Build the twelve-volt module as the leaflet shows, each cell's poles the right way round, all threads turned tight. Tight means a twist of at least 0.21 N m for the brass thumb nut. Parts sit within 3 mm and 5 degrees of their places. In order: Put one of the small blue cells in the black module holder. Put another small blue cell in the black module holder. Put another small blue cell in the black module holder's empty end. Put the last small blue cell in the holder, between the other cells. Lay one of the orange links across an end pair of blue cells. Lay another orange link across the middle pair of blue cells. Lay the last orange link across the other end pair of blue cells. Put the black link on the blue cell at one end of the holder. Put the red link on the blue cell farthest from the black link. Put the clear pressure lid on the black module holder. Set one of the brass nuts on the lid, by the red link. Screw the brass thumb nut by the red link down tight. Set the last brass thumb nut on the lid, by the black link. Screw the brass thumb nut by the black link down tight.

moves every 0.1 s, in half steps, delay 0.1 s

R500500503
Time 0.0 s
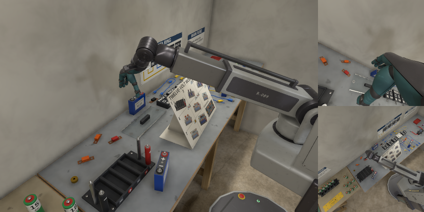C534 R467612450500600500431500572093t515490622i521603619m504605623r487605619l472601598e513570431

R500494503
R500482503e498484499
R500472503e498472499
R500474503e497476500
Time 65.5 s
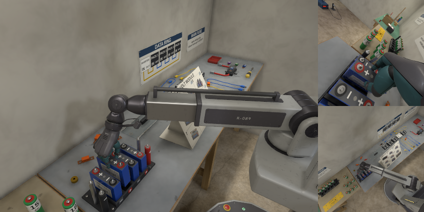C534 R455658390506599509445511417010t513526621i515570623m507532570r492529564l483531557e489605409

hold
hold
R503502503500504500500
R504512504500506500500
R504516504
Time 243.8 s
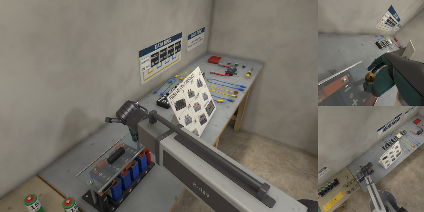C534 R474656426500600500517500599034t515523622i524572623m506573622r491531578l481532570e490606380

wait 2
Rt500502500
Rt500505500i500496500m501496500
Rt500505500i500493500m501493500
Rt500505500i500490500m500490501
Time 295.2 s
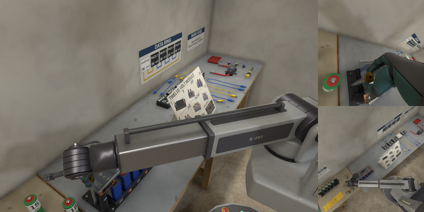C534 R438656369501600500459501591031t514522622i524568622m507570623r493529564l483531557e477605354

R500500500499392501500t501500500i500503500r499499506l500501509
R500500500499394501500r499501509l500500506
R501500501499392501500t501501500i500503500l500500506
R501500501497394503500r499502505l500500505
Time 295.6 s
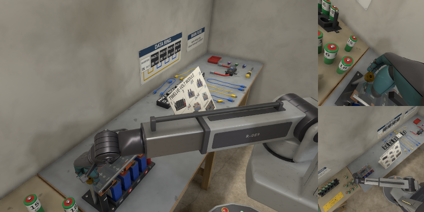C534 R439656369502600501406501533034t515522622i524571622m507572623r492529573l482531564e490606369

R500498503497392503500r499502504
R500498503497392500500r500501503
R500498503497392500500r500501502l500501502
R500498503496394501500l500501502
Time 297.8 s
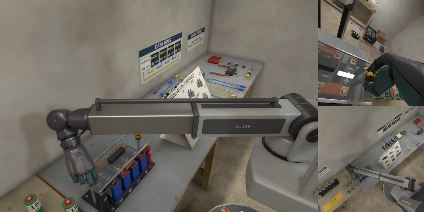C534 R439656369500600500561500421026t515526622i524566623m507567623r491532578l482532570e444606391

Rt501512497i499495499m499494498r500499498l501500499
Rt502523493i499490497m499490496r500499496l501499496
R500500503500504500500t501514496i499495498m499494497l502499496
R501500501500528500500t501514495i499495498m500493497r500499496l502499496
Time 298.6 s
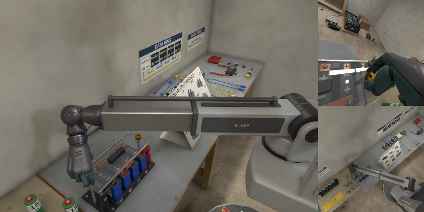C534 R439656369501600500505500400021t515528621i524563622m507565623r492530572l484530562e458606397

R500500500500610503500t503525490i498489497m499486494r500499496
R497500500501610501500r500499496
R496500501501610501500t503524491m499487495r500499496l500501499
R497500503500608503500t502523491i499491497m500488495r500500496
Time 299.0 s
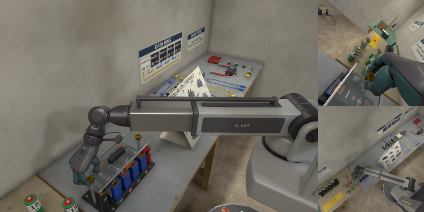C534 R439656369501600500429501429020t515528621i523563622m506565622r492528568l483530558e480606392

R497500503500608503500t502521492i499492498m500489496r500500496l500501499
R498500504501608501500t501519493i499493498m500490496
R498498504501610501500r500500497
R498498504501610501500t501517494
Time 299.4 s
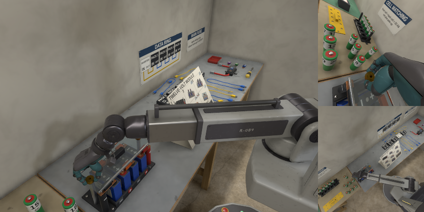C534 R439656369501600499400501505021t515529621i524563622m507565623r492528565l483531557e491606376

R497498506503608500500m499490496l501500500
R497498506503610500500
R498498507501612501500
R500498506500610500500
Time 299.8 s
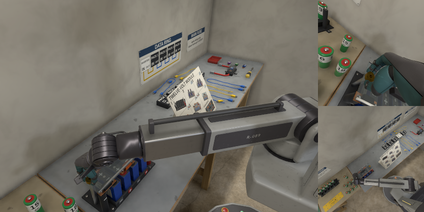C534 R438656369499600499436500577021t515528621i524563622m506565622r492528564l483531556e483606358

R500498506501608499500t502520493m500490496
R501498507501610499500t502521493i498491498m500488496
R503498506500608497500
R503498506500594497500
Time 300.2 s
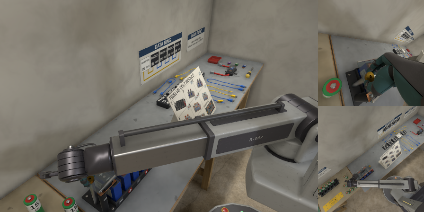C534 R439656369499600500513500599021t515528622i524563622m507565623r492528564l483531556e463606350

R501498504500574497500
R501498504500542497500t502520493i499493498m499490496
Rt501518494i499494499m499491497
R503498503499502499500t502517495i499495499m499492497
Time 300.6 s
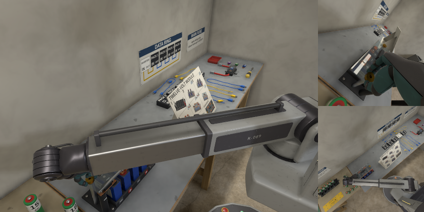C534 R439656370500600501547499588021t514527622i523562622m506564623r492528564l483531556e453606350

Rt502516495m500492497
Rt501512497i499496499m500494498
R503498503499498499500t500504499i500499500m500498499r500500499
R503498503499494499500t500500499i500501500m500501500r500500501
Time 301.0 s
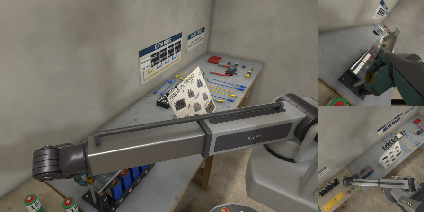C534 R439656370500600501547499588022t515526622i523563623m506565623r492528564l483531556e453606351

R501498501499486499500t500500499r499500500
R500500503497476500500i500501500m500502500r500500499
R499500501497456500500t499500500i500501500r500500499
R500500500500434500500t499498500i500503500m500503500
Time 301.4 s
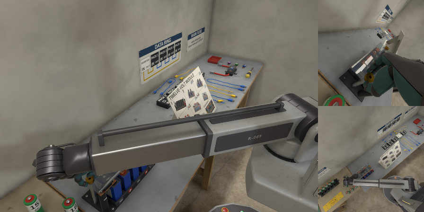C534 R438656370500600500522500598026t515524622i524565623m506567623r492528565l483531556e458606350

R500500500500414500500t499496500i500506500m500506500r500500503l500500503
R499500501500400500500t500497500i500507500l499500508
R500500500500394500500t501500500i500505500r499502509l499500506
R500500500499392501500l499501509
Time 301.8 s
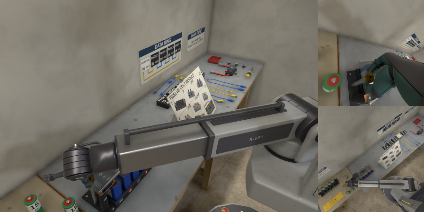C534 R438656369501600500459500591035t515522622i524571623m506572623r492529569l482530562e477606353

R500500500497392500500r499501505
R501500501499392501500r500502505l500502507
R501500501499394501500r500501503l500501502
R501500501499394501500r500501502l500501502
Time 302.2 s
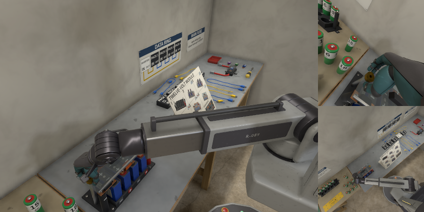C534 R439656369501600501405501533034t515523622i523572623m506572623r491531577l482532569e490606369

R501498501497394500500r500500501l500500502
R500498503497394500500
R500500503496392501500
R501500504496394501500
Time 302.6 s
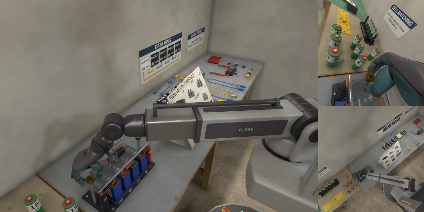C534 R439656369501600501411501454034t515523622i523572623m506572623r491531578l481532570e486606386

R501498504497394500500
R500498503496392498500
R500498503496392498500
R500498506496392498500
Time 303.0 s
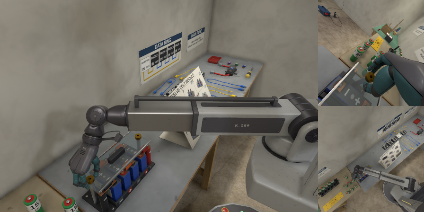C534 R439656369500600501472501404034t515523622i523572623m506572623r491531578l481532570e469606396

R500498506499392499500
R498498504499396499500
R500498503497408497500
R498498504497430497500
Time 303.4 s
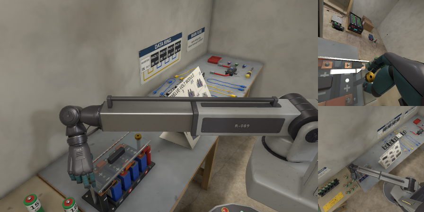C534 R440656369499600500546501411034t515523622i523572623m506572623r491531578l481532570e449606393

R499498501499458499500
hold
R500498503
hold
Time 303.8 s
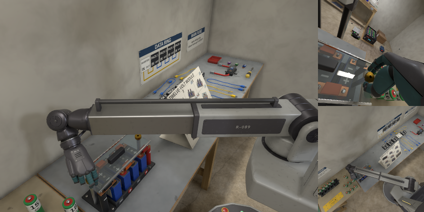C534 R439656369500600500561500421034t515523622i523572623m506572623r491531578l481532571e444606390

Rt500501500m500498500
Rt500504500i500496500m500495500
Rm500495500
Rt499504500m500495500
Rt499499500i500496500m500496500
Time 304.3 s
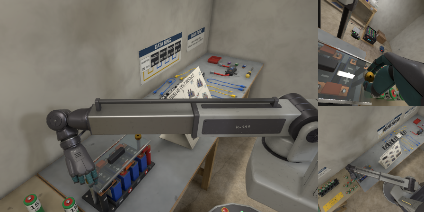C534 R439656369500600500561500421027t515526622i523569623m506568623r491531578l481532571e444606391

Rt500499500i500498500m500499500
Rt501513496i499495499m500494497r500500498l501500499
Rt502520494i499493498m500490496r500499496l502499496
R500500503500504500500t502518494
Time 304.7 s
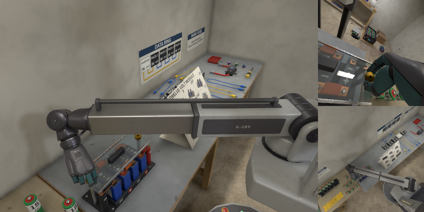C534 R439656369500600500561500421023t515528621i523565622m506566622r492531577l482532569e444606391

R501500501500528500500t502520493i499492498m499489496r500499496l502499496
R501500501500558500500t502523492i499491498m499488495r500499496l502500496
R501500501500584500500t503525490i499489497m499486494r500499496l501500496
R500500500500600500500t504528488i498487496m500485493r500499496l501499496
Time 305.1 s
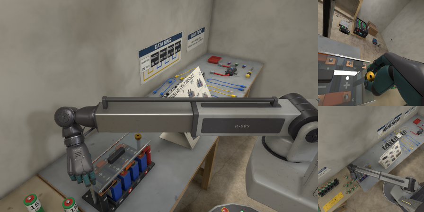C534 R439656369500600500526500403021t515529621i524565622m506565622r492530573l484531564e453606396

R500500500501608501500t504530487i498486496m500484493r500499496l501499496
R500500500500610503500t504531486i498485496m500483493r500499496
R500500500500610503500t504529487i498486496r500499496l500500498
R499500501500610503500t504528488i498487496m499485494r500499496l500501499
